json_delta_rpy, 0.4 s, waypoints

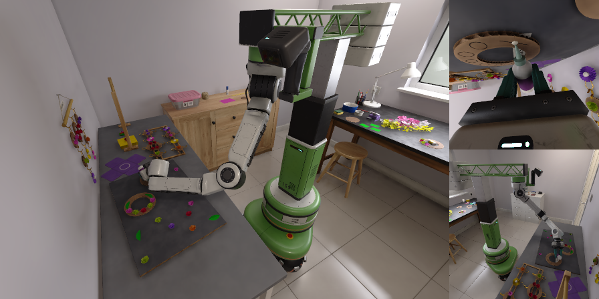R 778 -367 53, 13 -80 -59, 99 16 0, 33. Base. Camera 945 530 727, -51 -66 -55, -78 62 -2

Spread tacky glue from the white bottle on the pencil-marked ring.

{"arm": {"position": {"x": -1.6, "y": 0.4, "z": 3.0}, "grip": 0.28}}
